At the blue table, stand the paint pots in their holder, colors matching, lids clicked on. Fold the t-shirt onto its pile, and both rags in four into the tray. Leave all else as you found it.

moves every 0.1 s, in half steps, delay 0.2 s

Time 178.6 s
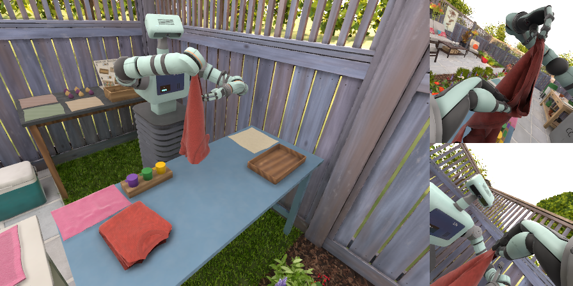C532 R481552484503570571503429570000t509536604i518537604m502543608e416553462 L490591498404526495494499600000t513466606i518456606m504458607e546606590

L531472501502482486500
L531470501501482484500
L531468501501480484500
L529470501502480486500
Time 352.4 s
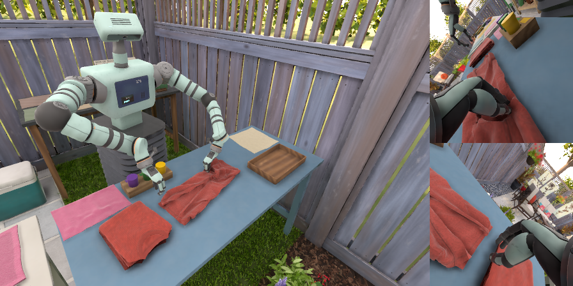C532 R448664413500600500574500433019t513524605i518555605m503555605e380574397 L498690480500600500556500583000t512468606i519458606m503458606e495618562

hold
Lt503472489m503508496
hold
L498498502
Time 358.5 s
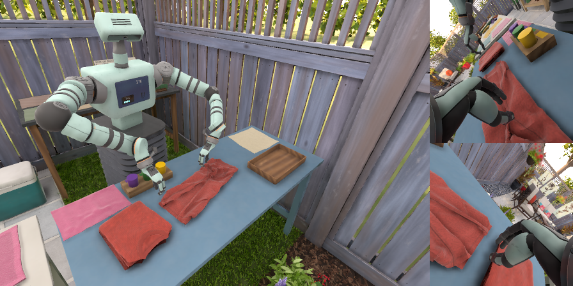C532 R448664413500600500574500433019t513524605i518555605m503555605e380574397 L494673474500600500550500587026t513480605i518441605m504442605e500608562

L502466449498492498500
L504466451498490500500
L502464451500490500500e498478454
L502464451500490500500e496476450
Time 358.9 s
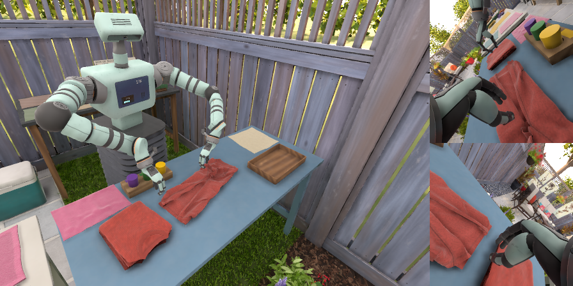C532 R448664413500600500574500433019t513524605i518555605m503555605e380574397 L495666462500600500544500590026t513480605i518441605m504442605e500605553

L504464451500490498500
L502466453498492498500
L501472459498492500500
L501478471500494500500
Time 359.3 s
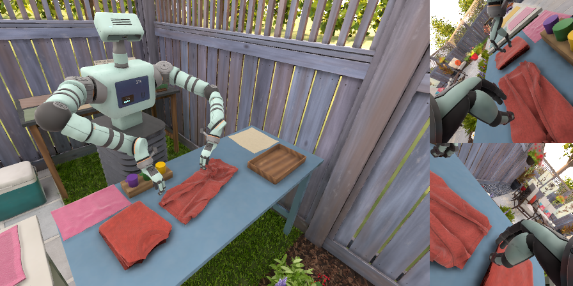C532 R448664413500600500574500433019t513524605i518555605m503555605e380574397 L496659451500600500536500593026t513480605i518441605m504442605e499600543

L499484484
hold
hold
hold
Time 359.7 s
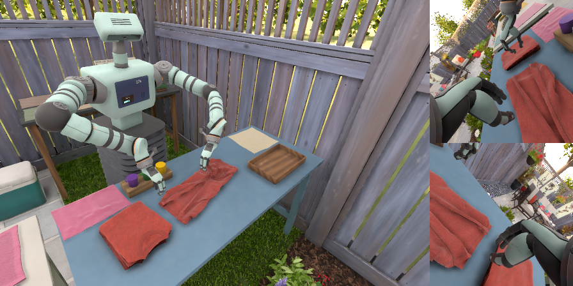C532 R448664413500600500574500433019t513524605i518555605m503555605e380574397 L496654444500600500533500594026t513480605i518441605m504442605e498598536

hold
L503502508t500498500i500501500m500501500
L507508517500502500500t500496500i500502500
L515518530500506500500t501491498i500504499m500503499
L521526543500510500500t500499500i500501500m500501500
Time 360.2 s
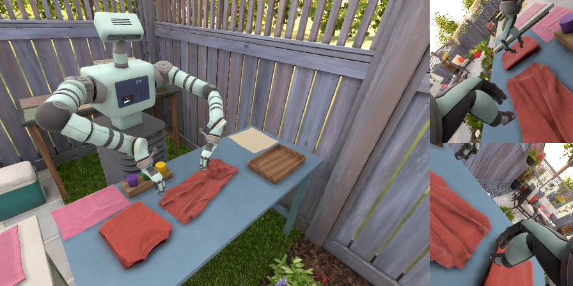C532 R448664413500600500574500433019t513524605i518555605m503555605e380574397 L497655444500600500533500594026t513480605i518441605m504442605e498598537

L524530549498512500500t500502500
L527532550500512500500
L527532550500510500500
L527534550500510498500
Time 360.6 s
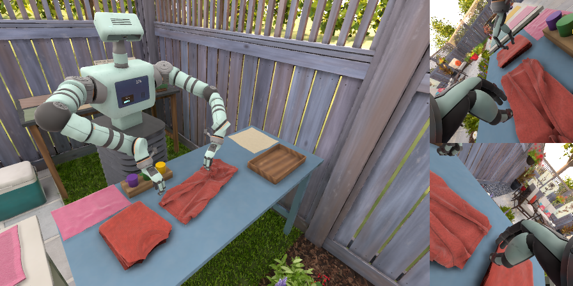C532 R448664413500600500574500433019t513524605i518555605m503555605e380574397 L501660452500600500539500592020t513476604i518443605m504444605e499603543

L526534548500512500500
L524532549500512500500
L526532548500512500500
L526534548500512500500
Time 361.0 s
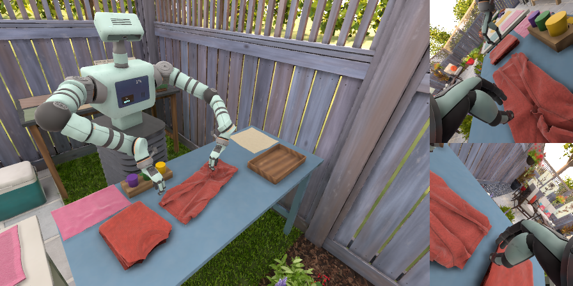C532 R448664413500600500574500433019t513524605i518555605m503555605e380574397 L507668462500600499547501588023t513478604i518443605m504443605e498608549

L521540541500510500500
L516548532502506498500
L507554519502504498500
L501552508e484522474
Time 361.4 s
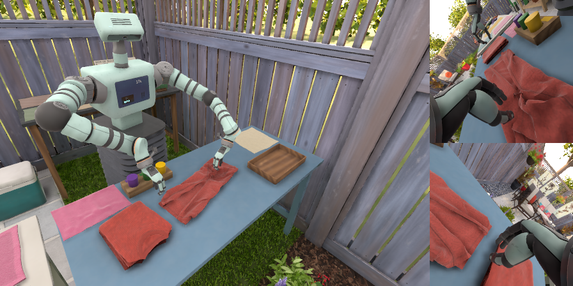C532 R448664414500600500574500433019t513524605i518555605m503555605e380574397 L513677472499600499554501584023t513478604i518443605m504443605e497613553

L500538502
L498524502
L496510503
hold
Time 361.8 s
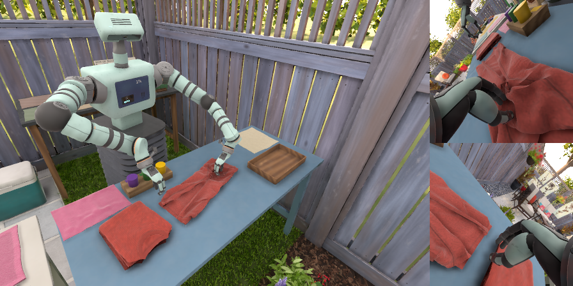C532 R448664413500600500574500433019t513524605i518555605m503555605e380574397 L515688474500600500556500583023t513478604i518443605m504443605e494617550

hold
hold
Lt500496500i500504500m500504500
Lt500495500m500505500
Li500505500
